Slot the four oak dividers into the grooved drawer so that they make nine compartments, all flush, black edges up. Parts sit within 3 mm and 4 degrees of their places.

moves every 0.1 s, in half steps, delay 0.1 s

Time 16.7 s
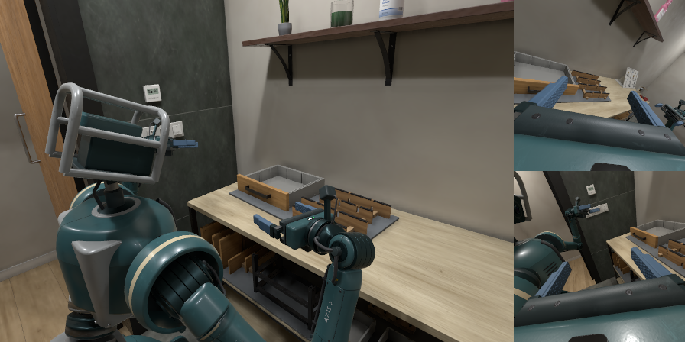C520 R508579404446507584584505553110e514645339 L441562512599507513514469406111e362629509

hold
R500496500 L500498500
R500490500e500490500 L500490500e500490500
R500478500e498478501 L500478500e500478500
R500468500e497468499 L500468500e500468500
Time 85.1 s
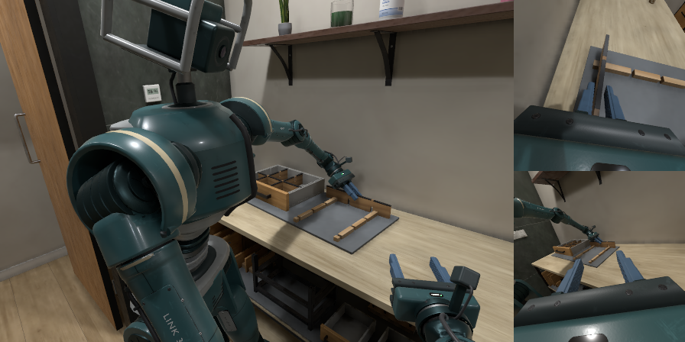C520 R571590367521499598598500479061e485603315 L601633527552559439424500435011e529558515

hold
hold
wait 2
L500472500
L500442500
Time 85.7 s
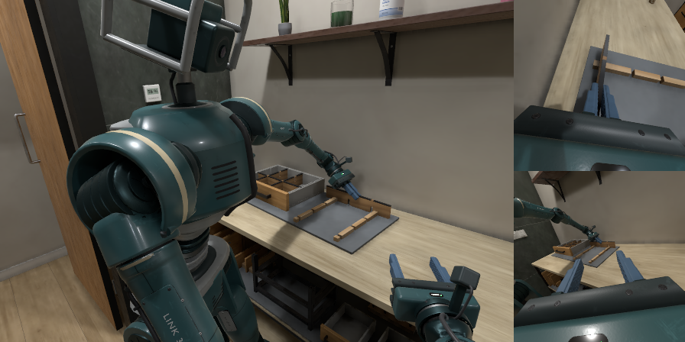C520 R571590367521499598598500479061e485603315 L601631527552559439424500435008e528555516

L498414501
L499402498
L500408500
L500424500
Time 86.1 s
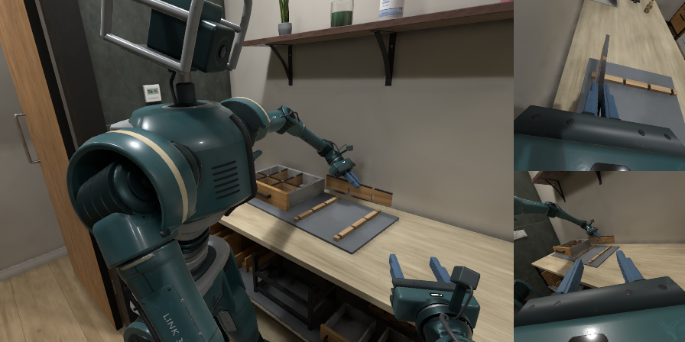C520 R571590367521499598598500479061e485603315 L601612527553560439424501435008e517543524

L500456500
hold
L502498499
hold
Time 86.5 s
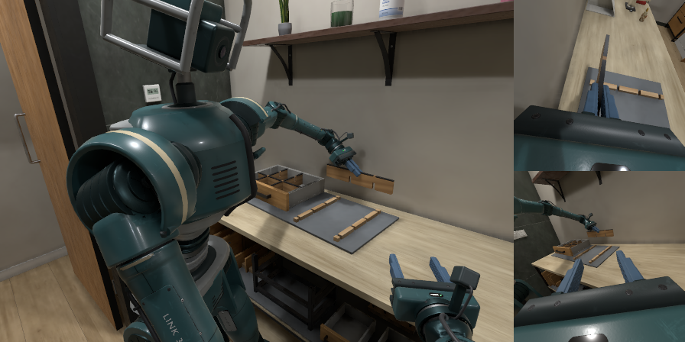C520 R571590367521499598598500479061e485603315 L601606527552559439424500435008e514542525

hold
B499500500
B497501500
B495503500
B493504500
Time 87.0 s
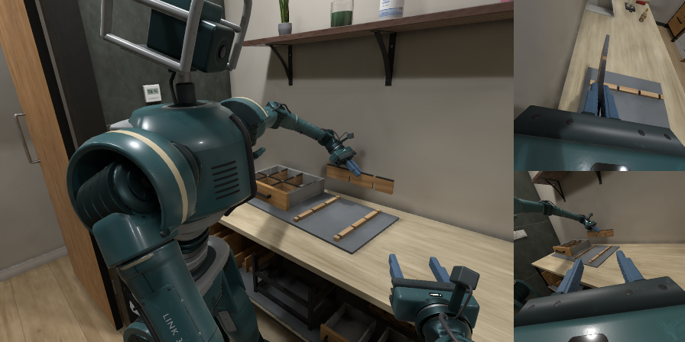C520 R570590367521499598598500479061e484603316 L600606528552559439424500435008e513542526

B492504500
B491504500
B491504500
B492504500
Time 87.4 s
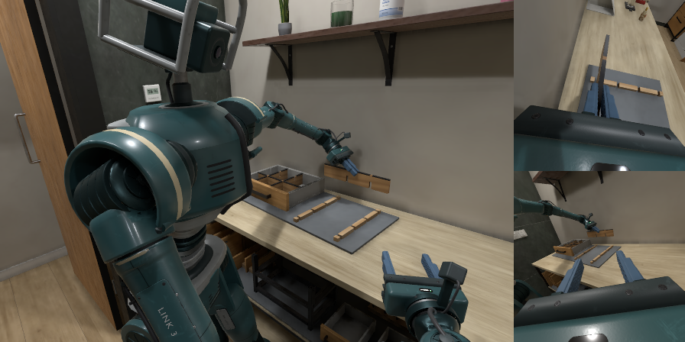C520 R567590370521499598598500479061e481603319 L597606530552559439424500435008e510542529

B493504500
B495503500
B496502500
hold
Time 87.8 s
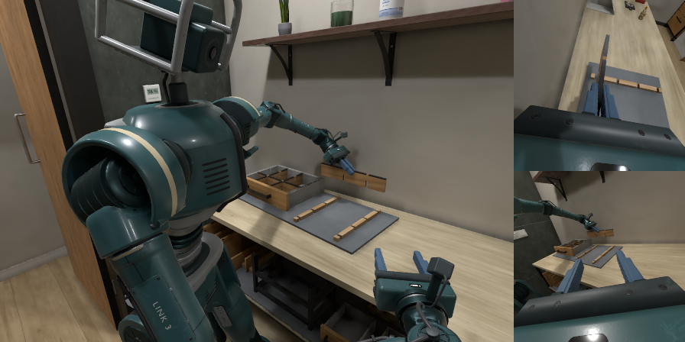C520 R565590372521499598598500479061e479603321 L595606533552559439424500435008e508542531

hold
B500500500
B499501500
hold
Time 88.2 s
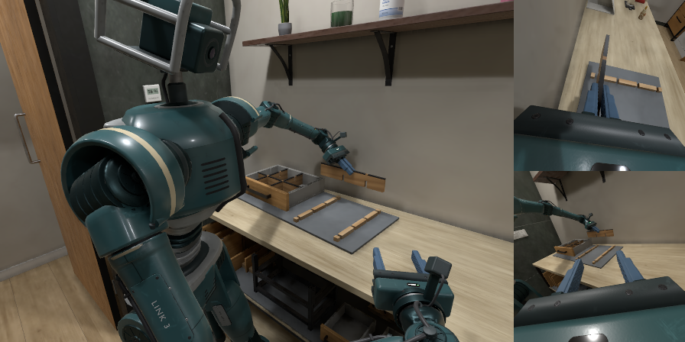C520 R565590372521499598598500479061e479603321 L595606533552559439424500435008e508542531

B498501500
hold
B498501500
B497501501
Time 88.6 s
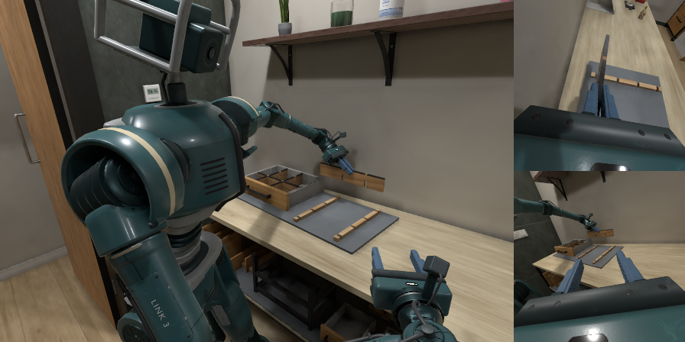C520 R565590373521499598598500479061e479603322 L594606533552559439424500435008e507542532

B497502501
B497502500
B497502499
B496502500
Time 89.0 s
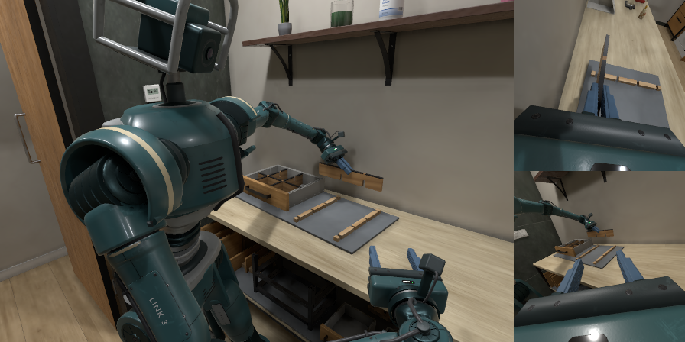C520 R564590374521499598598500479061e478603323 L593606535552559439424500435008e506542533

B496502500
B496502500
B496502500
B496502500
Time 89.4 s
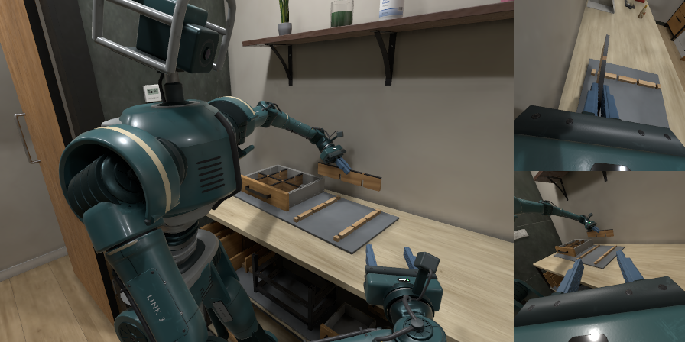C520 R562590376521499598598500479061e476603324 L592606536552559439424500435008e505542534

B495502500
B495502500
B495503500
B495503500
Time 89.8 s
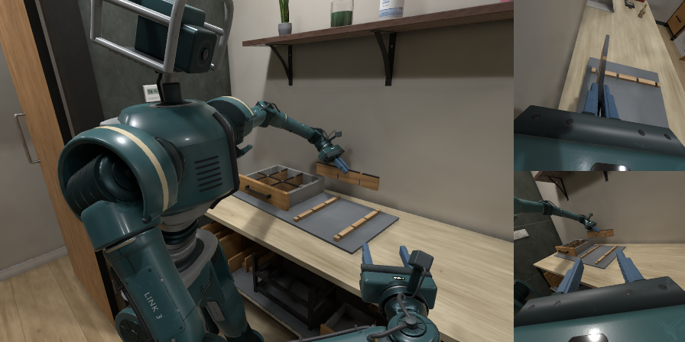C520 R560590377521499598598500479061e475603326 L590606538553559439424500435008e503542536

B495503500
B495502500
B495502500
B495503501
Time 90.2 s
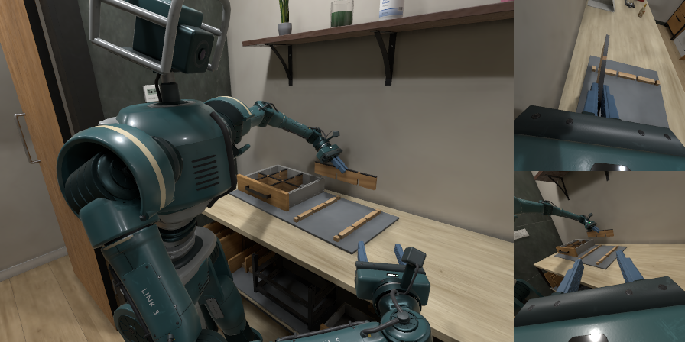C520 R559590379521499598598500479061e473603328 L589606539553559439424500435008e501542538

B495503501
B496502500
B496502500
B495502500
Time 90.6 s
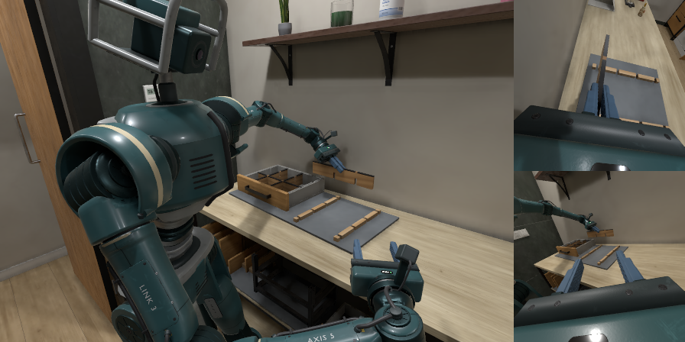C520 R557590380521499598598500479061e472603329 L587606541553559439424500435008e500542539

B495503500
B496503500
B496502500
B496502500
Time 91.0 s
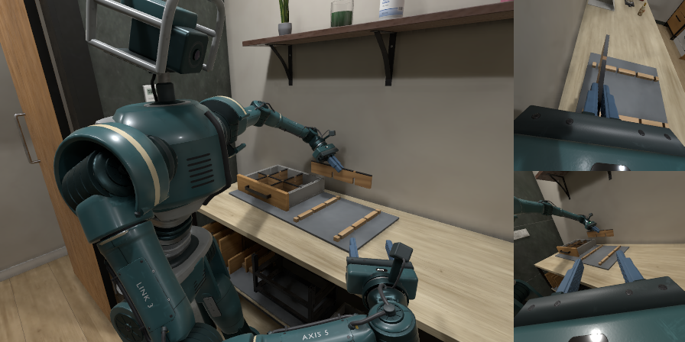C520 R556590382521499598598500479061e470603331 L585607543553559439424500435008e498542541

B496502500
B497502500
B497501500
B497501500
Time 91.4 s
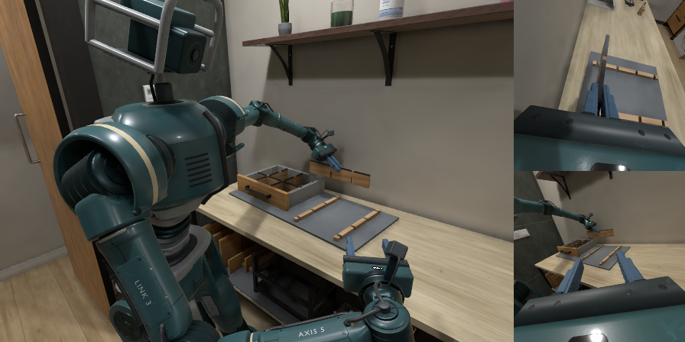C520 R555590383521499598598500479061e469603332 L584607544553559439424500435008e497542542

B497501500
hold
B499501500
B499501500
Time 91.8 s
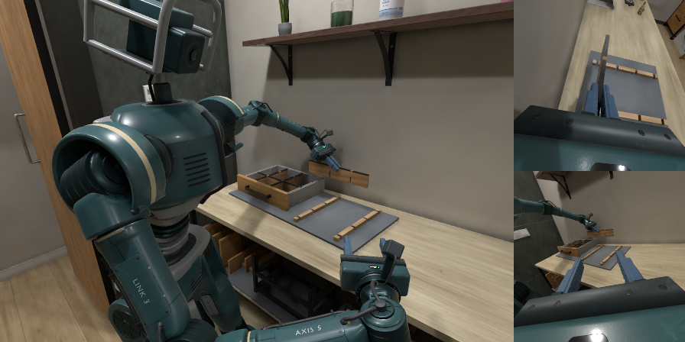C520 R554590384521499598598500479061e468603333 L583606545553559439424500435008e496542543

B498501500
hold
hold
hold
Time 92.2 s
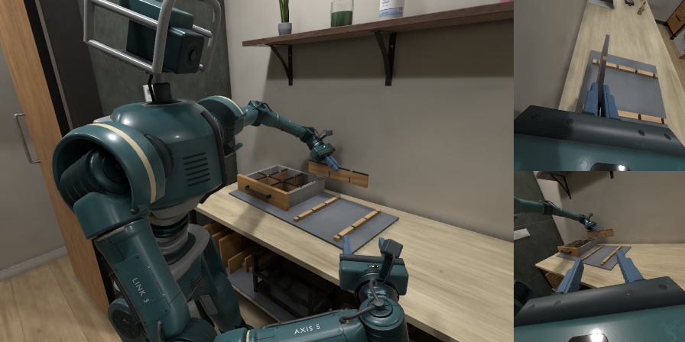C520 R554590384521499598598500479061e468603333 L583606545553559439424500435008e496542543

hold
hold
L488500500500490500500
L477500498500478500500
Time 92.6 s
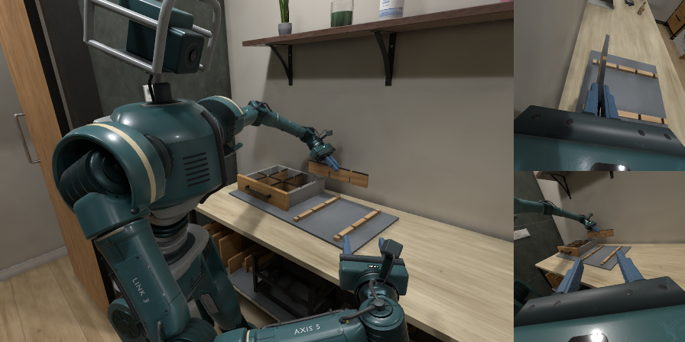C520 R554590384521499598598500479061e468603333 L583607545554559440426500433008e494541544

L466498495500468500500
L461498494500464500500
L457498496500462500500
L458498498500462500500
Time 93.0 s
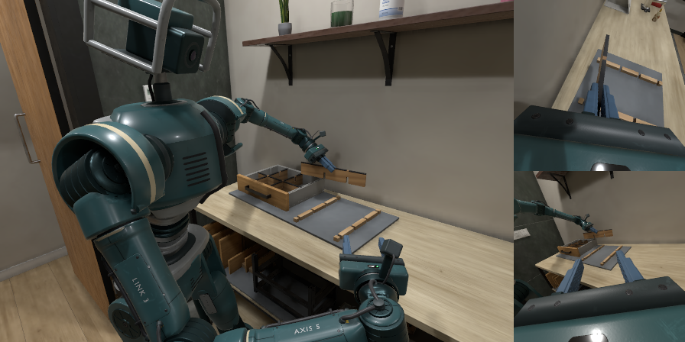C520 R554590384521499598598500479061e468603333 L576606544566560454442501418008e476537547

L458500498498462501500
L460500500498462501500
L461500501500462500500
L461500501500462500500
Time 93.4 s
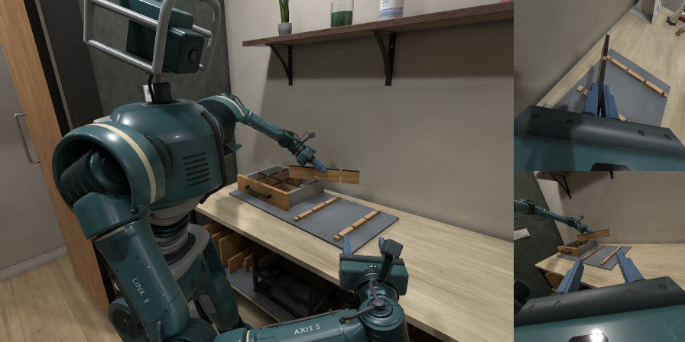C520 R554590384521499598598500479061e468603333 L567606544576559474468500405008e462532547

L459500502500462500500
L463500505500462500500
L464500506500462500500
L465500508500462500500
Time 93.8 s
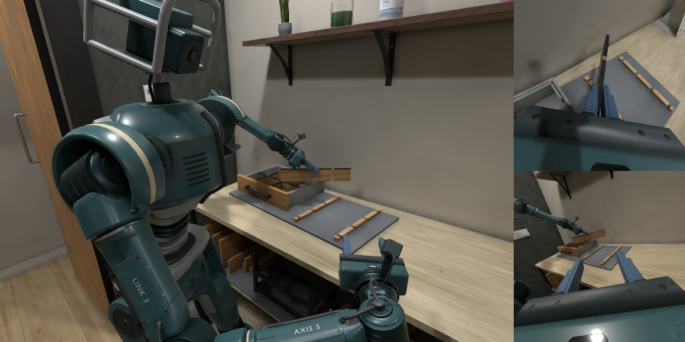C520 R554590384521499598598500479061e468603333 L559606544580559497496500400008e454529545

L463500509500460500500
L466500510500460500500
L468500513500462500500
L469500515500462500500
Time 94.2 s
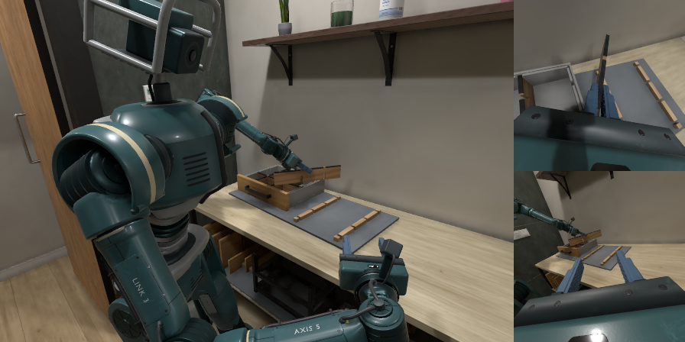C520 R554590384521499598598500479061e468603333 L552606546578559520525500403008e449528544

L470500517500462500500
L472500516500460500500
L474500519501460502500e502514503
L475500521501462502500
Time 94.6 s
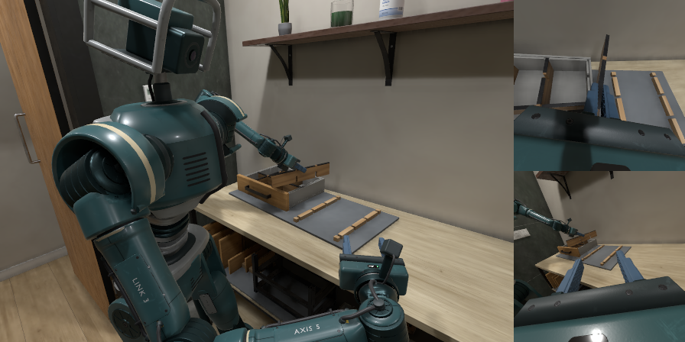C520 R554590384521499598598500479061e468603333 L545606550569559541551500414008e449530544

L476500522500462500500
L477500524500460500500
L479500527500460500500
L482498528500460500500
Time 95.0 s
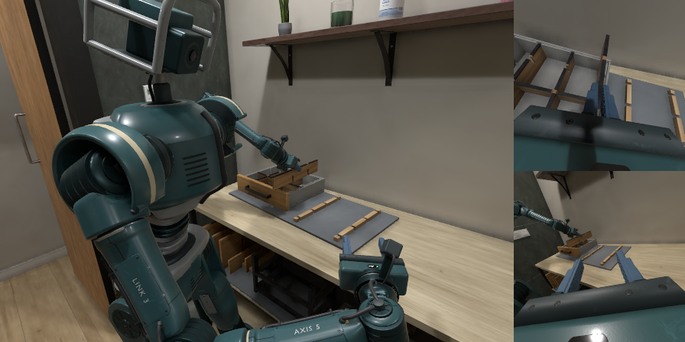C520 R554590384521499598598500479061e468603333 L540607555554559559574500432008e452533545

L482498528500462500500e522520505
L483500530500460500500e525524506
L485500533501462502500
L488500534501462502500
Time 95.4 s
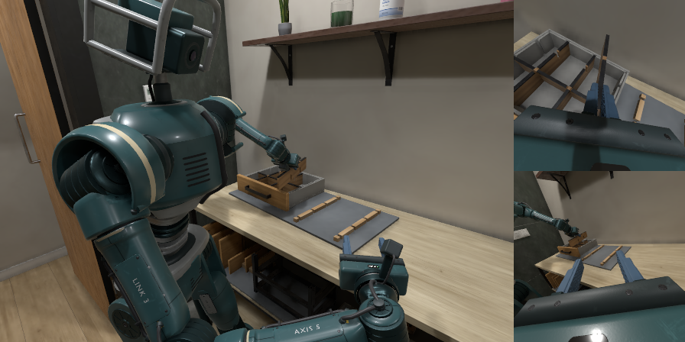C520 R554590384521499598598500479061e468603333 L536606562533560573591500459008e458537547

L488500534500460500500
L491498534502460499500
L492498536502462499500
L493498538500462500500e533514500
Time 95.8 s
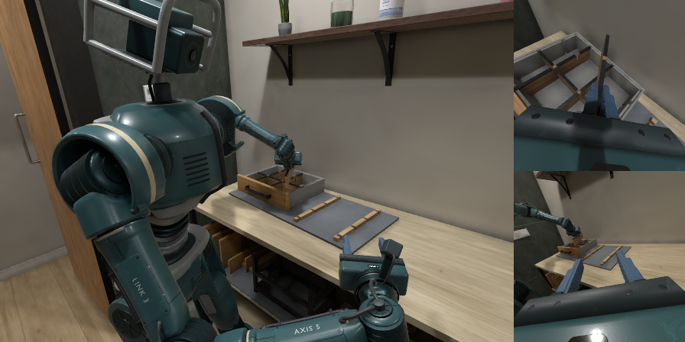C520 R554590384521499598598500479061e468603333 L534606568513559579599500484008e465539547

L493500538500462500500e538514500
L496500538501460502500e538514500
L499500539501460502500
L499498539500462500500
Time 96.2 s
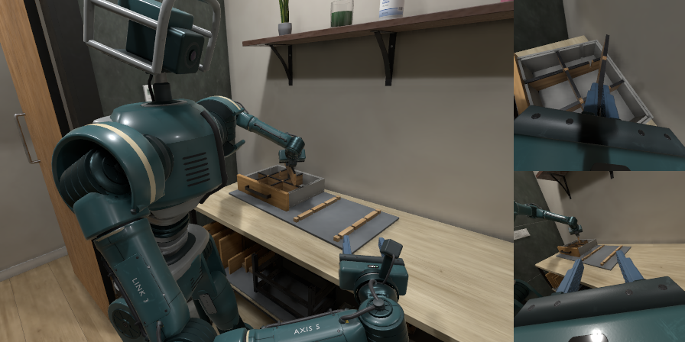C520 R554590384521499598598500479061e468603333 L533607577487559579599501516008e473542547

L500498540500462500500
L500498540502460499500
L503500538502462499500
L503502538500462500500
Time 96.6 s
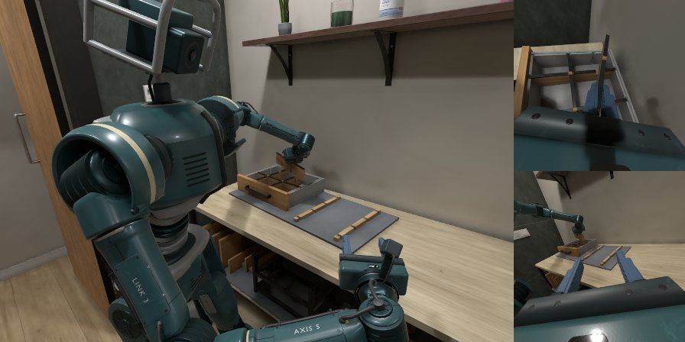C520 R554590384521499598598500479061e468603333 L532607585467559574591500541008e484542546

L503508538500464500500
L503512534500468500500
L502516525501478502500
L502518515502486499500
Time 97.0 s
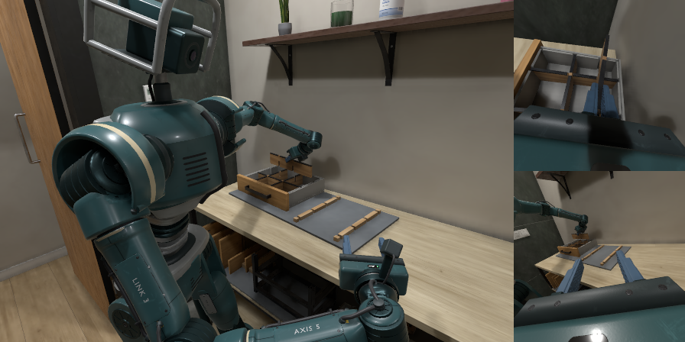C520 R554590384521499598598500479061e468603333 L533609593449559562578501563008e496542543

L500514507
hold
L500502500
hold
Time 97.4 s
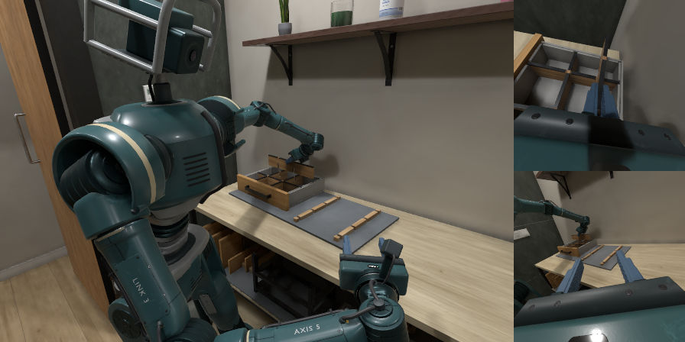C520 R554590384521499598598500479061e468603333 L533611594448559561576500565008e498542542

hold
hold
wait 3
L500506500
L501514502
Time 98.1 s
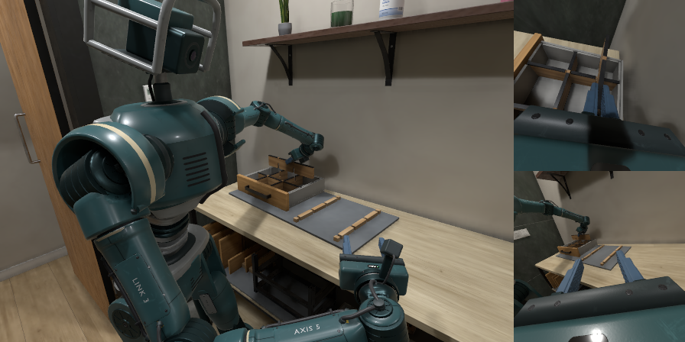C520 R554590384521499598598500479061e468603333 L533612594448559561576500565008e499542542

L501516502502500499500
L501514502
L500516500499500498500
L500518500
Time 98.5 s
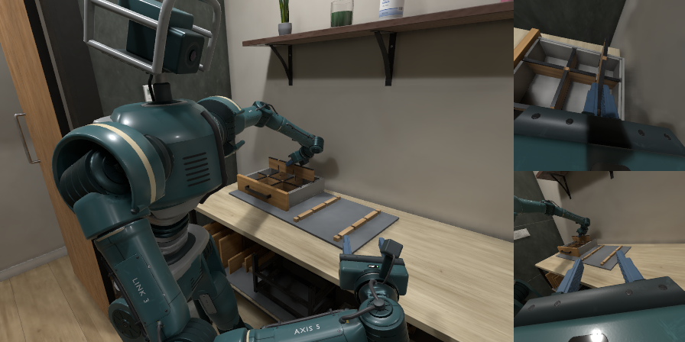C520 R554590384521499598598500479061e468603333 L533615594448560561576499565008e501543541

L500522500
L502528499
L500534500
L497536502
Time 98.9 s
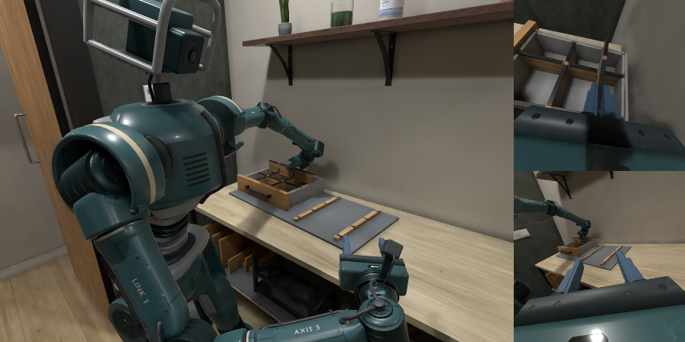C520 R554590384521499598598500479061e468603333 L533622594448560561576499565008e505544539

L498534501
L498532501
L498530501
L498526501e509520492
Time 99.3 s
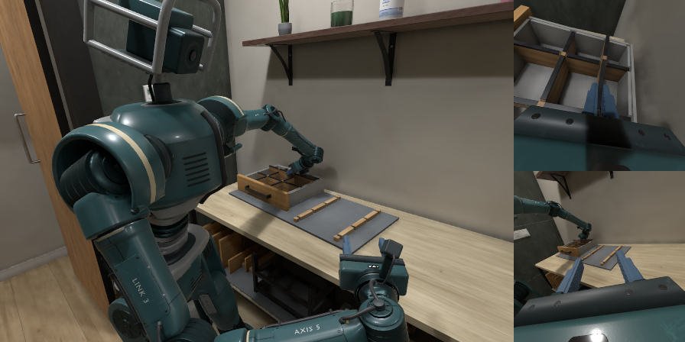C520 R554590384521499598598500479061e468603333 L533628594448560561576499565008e509547537

L498516501
L498510501
hold
hold
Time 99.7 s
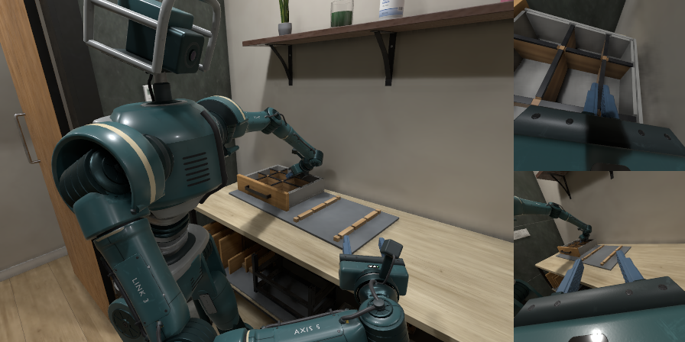C520 R554590384521499598598500479061e468603333 L533630594449560561576499565008e509549536

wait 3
L500502500501500502521
hold
hold
L500500500
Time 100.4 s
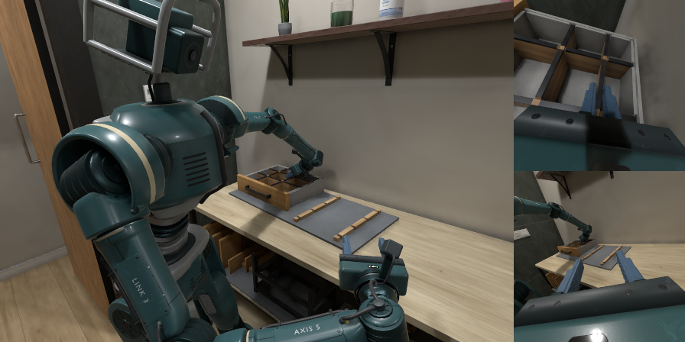C520 R554590384521499598598500479061e468603333 L533631594448560561576499565027e510549536

hold
hold
L500486500
L500460500
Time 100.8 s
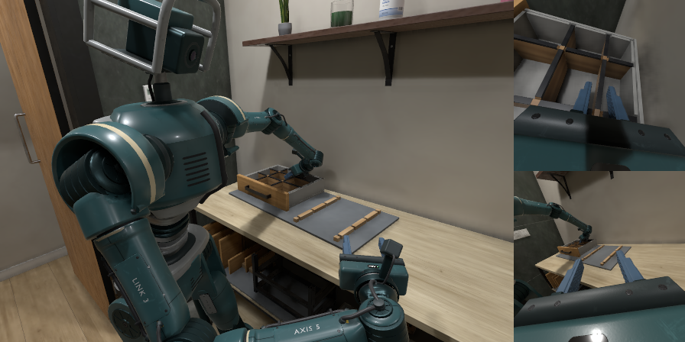C520 R554590384521499598598500479061e468603333 L533630594448560561576499565029e509548536

L499430498500500500512
L498410497
L492400491500506500518
L482400483500512500500
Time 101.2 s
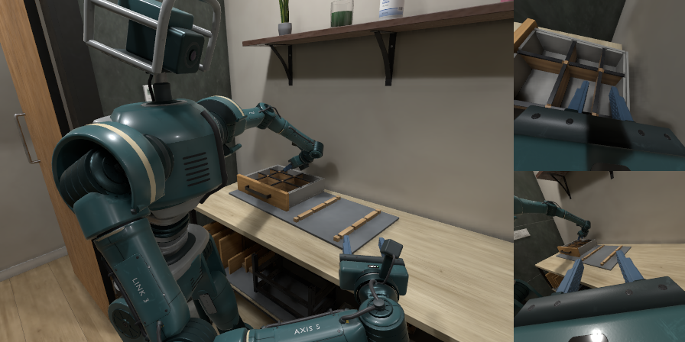C520 R554590384521499598598500479061e468603333 L533615593449560561576499565045e497542543

L469414470500520500515
L456440457501530502500
L448466448501536502510
L444486446501536502500
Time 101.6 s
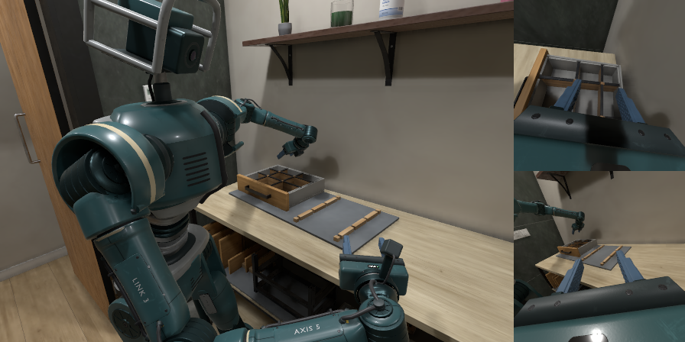C520 R554590384521499598598500479061e468603333 L526599586461560570587499550069e475537547

L447498446500534500500e415484500
L453502449498532501500e424486496
L464502459498526501500
L476502473498516501500
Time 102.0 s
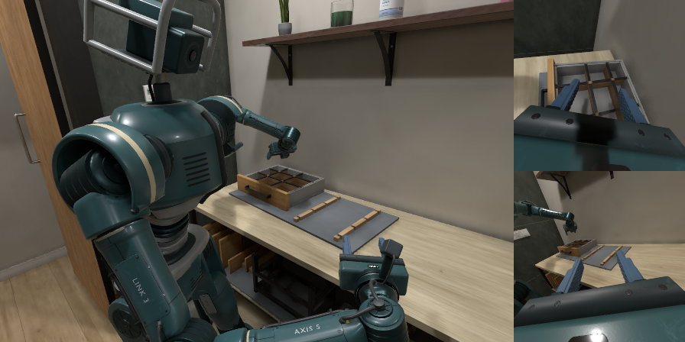C520 R554590384521499598598500479061e468603333 L515598574480560578597499525071e459534547

L485502484500510500500
L493502493
hold
hold
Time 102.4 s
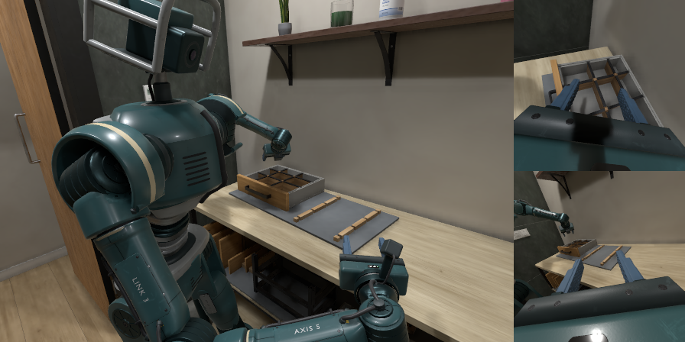C520 R554590384521499598598500479061e468603333 L513598572484559579598499521071e456533546

hold
hold
hold
hold
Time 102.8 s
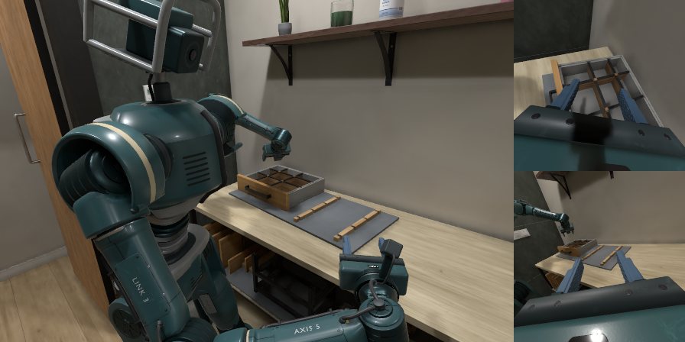C520 R554590384521499598598500479061e468603333 L513598572484560579598499521071e456533546

hold
hold
hold
hold
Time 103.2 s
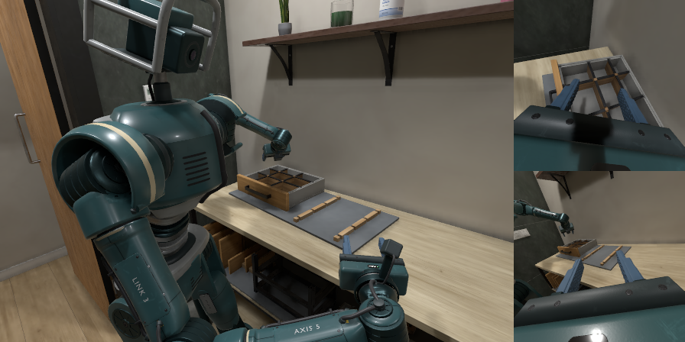C520 R554590384521499598598500479061e468603333 L513598572484560579598499521071e456533546

done
